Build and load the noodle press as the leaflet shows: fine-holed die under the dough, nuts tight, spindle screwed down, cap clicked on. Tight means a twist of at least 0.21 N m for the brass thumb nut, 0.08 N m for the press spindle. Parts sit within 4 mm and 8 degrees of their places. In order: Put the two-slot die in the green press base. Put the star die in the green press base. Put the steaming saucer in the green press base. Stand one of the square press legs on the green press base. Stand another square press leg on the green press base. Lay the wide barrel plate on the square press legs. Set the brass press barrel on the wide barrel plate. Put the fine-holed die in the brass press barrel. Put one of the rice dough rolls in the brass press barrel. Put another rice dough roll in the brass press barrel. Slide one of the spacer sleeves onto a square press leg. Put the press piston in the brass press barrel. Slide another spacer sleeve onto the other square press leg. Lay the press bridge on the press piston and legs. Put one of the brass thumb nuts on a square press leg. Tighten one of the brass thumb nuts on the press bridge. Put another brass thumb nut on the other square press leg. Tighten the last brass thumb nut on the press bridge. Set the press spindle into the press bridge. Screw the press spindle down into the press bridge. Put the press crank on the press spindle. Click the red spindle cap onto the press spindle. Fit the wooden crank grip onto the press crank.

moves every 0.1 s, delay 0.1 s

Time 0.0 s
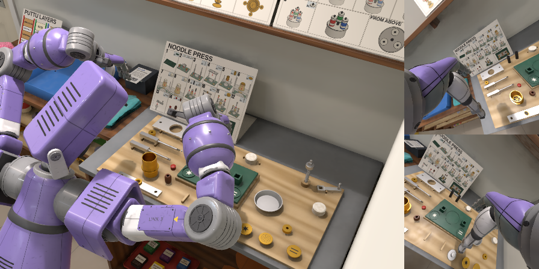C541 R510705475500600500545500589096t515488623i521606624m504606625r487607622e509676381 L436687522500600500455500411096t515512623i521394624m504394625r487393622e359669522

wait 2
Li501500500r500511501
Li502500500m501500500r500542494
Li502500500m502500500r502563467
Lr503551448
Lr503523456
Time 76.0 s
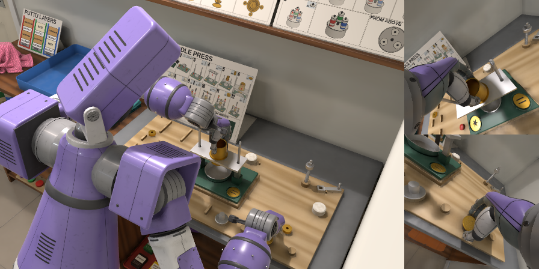C541 R552768438501600501552499585049t515516624i523580625m506580625r490540565e505728351 L518732503499600499448499415044t515484624i525425625m507424625r490457556e437677516

hold
hold
Rt500505500i500495500m501495500 L500500500t501490499i499505499m500506499
Lt499500500i501500500m500501500
Rt500505500i500495500m500495500 Lt500501500i500499500m500499500
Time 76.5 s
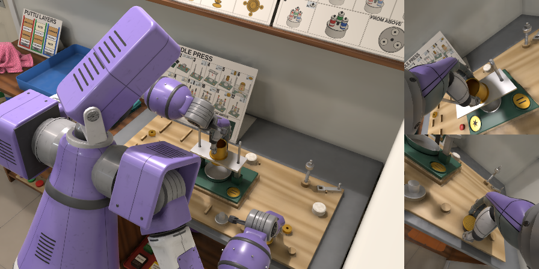C541 R552768438501600501552499585048t515515625i523578625m506578625r490540566e505728351 L518732503499600499448499415045t515485624i524425625m507424625r490457556e437677516

Rt500505500i500495500m500495500 L499499500t500501500i500498500m500498500
Rt500504500i500495500m500495500 L499492500t500501500i499497500m500497500
Rt500504500i500495500m500495500 L499481501t500502500i500497500m500497500e500487501
Rt500502500i500499500m500499500 L497466504500501500500t500504500i500494500m500495500r500501504e496478503
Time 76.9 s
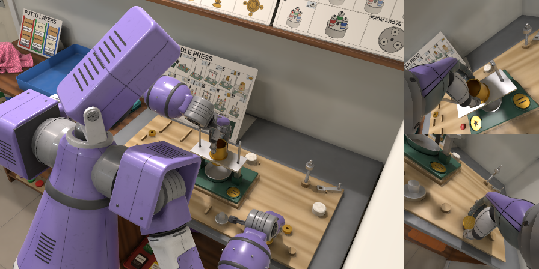C541 R552768438501600501552499585039t515519625i523573626m507573626r490540566e505728351 L518730503499600499448499415050t515487624i524422625m507421625r490457556e437677516

R500499500t500507499i500498500m500498499r500500499 L492454510t500503500i500495500r500502506e488474507
R500492500t501512498i500497499m500496498r500500497 L480455523500503500500t500501500r500502507e473477513
R500482500t501513497i500495499m500494498 L469467536500504500500r500501505e460483517
R500466500t501513497i499493498m500492498r500500497 L463484545500504500500r500500504
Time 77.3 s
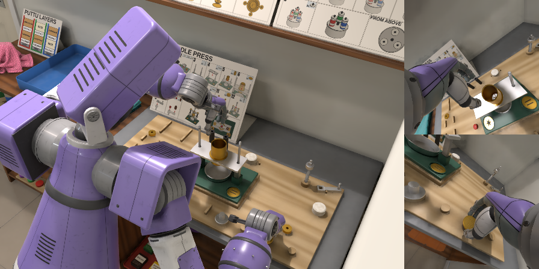C541 R552766438501600501552499585037t515520625i524572626m507573625r490540564e505728351 L512713510499600499445499416058t515490624i524417625m507417625r490459563e431668519

R500453500i499493499r500500497 L460501548500504500500
R500443501t500511498i499494499m499493498 L462518544500505500500
R500438500t501513498r500500497 L465531541500505500500e452517508
R500435500500500500500 L471544533500504500500e462521504
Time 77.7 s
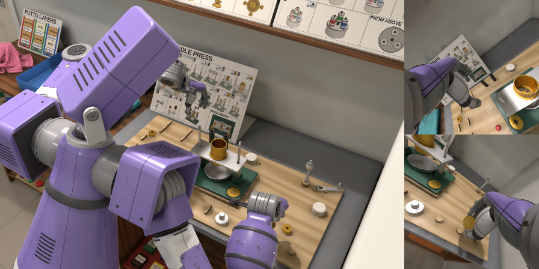C541 R552746438501600501552498585037t515520624i524572625m506572625r490540561e512723350 L497715529499600500440499420058t515490624i524417625m507417625r490459566e410668526

R500435501r500501497 L479549524500503500500e473524501
R498436505i499494499 L488543514e485521499
R495440511 L496530506501501499500
R488449525t500513498r500501498 L499516501
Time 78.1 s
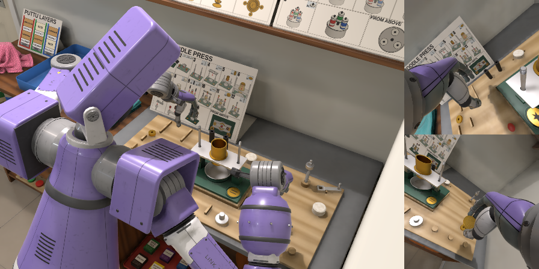C541 R551719439501600502552498585037t516520624i524572625m506572625r490541558e528714354 L489733538499600500437499422058t515490624i524417625m507417625r490459566e398677527

R481461537
R481476536 L500500500500500500500
R484488529
R487494525
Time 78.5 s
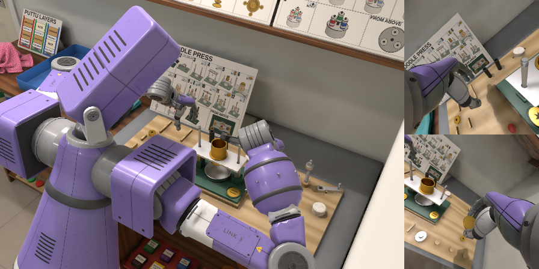C541 R545705452501600500553499585037t515520625i523572625m506572625r490542556e547688362 L489736538500600500437500423058t515490624i524417625m507417625r490459566e398679527

R488494524e503411509
R486495528e495407524
R480498538501500501500e494418545
R475501546e495436561
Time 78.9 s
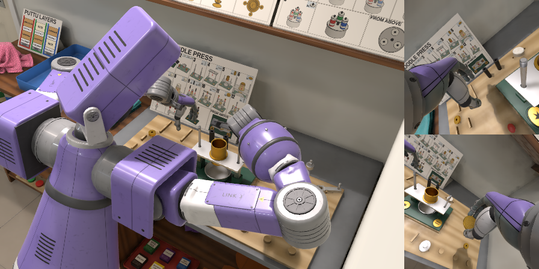C541 R539703463502600500553499585037t515520625i523571625m506572625r490542556e549652367 L489736538500600500437500423058t515490624i524417625m507417625r490459566e398679527

R473506551e494456570
R471510554e490467576
R470516555501499501500e490485577
R470521554e497509572
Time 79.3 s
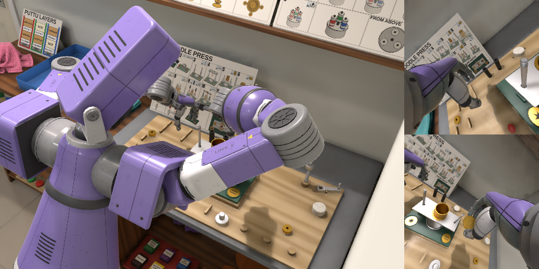C541 R528706484501600500553499585037t515520625i523572625m506572625r490542556e546629396 L489736538500600500437500423058t515490624i524417625m507417625r490459566e398679527

R474530547e505531562
R480536538e507541551
R488535524e509542533
R495528510e509536516
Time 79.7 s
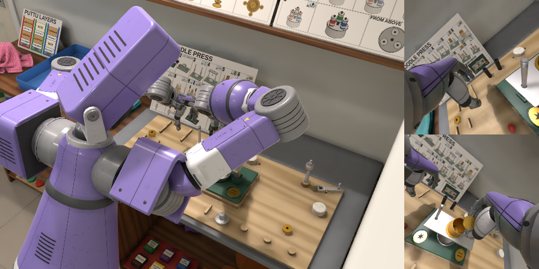C541 R518718502501600500553500585037t515520625i523572625m506572625r490542556e546637423 L489736538500600500437500423058t515490624i524417625m507417625r490459566e398679527

R499516502
Rt500509498i500496499m501495499r500501500
hold
hold
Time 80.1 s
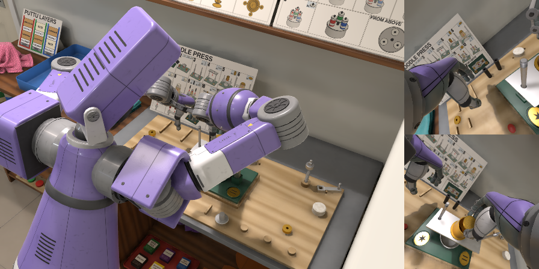C541 R518724503501600501553499585037t515520625i524571625m506572625r490543556e548646427 L489736538500600500437500423058t515490624i524417625m507417625r490459566e398679527

hold
Lt500497500i499503500m500503500
R500501500 Lt500495500i499505500m500505500
R499502500499500500500 Lt500495500i500505500m500505500
R499503501t502510499 Lt500495500i500504500m500504500
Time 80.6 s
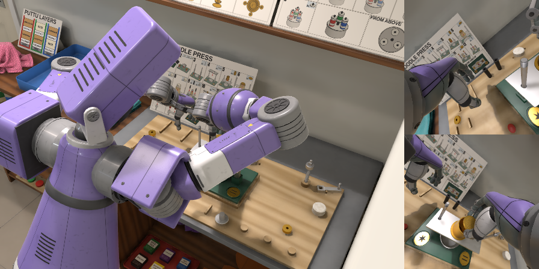C541 R518724503501600501553499585037t515520624i524571625m507572626r490543556e548646427 L489736538500600500437500423053t515488624i524420625m507420625r490459566e398680527

R500503501 Li500501500
R500504500 Lt501493499i500504500m500504499r500500498
R500504499 Lt500499500i500501500m500501500r500501500
R500503500 Lt500501500m500499500
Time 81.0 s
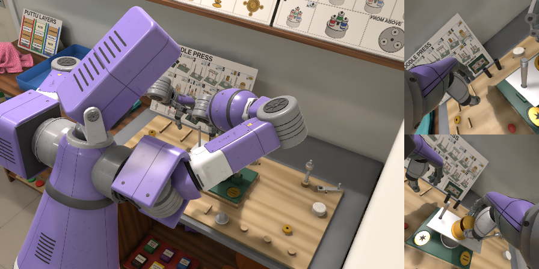C541 R517726503501600500553500585037t516520625i524572625m507572626r490543556e548647428 L489736538500600500437500423043t515482624i524423625m507424625r490459565e398680527

hold
R500501500 Lr500500501
hold
hold
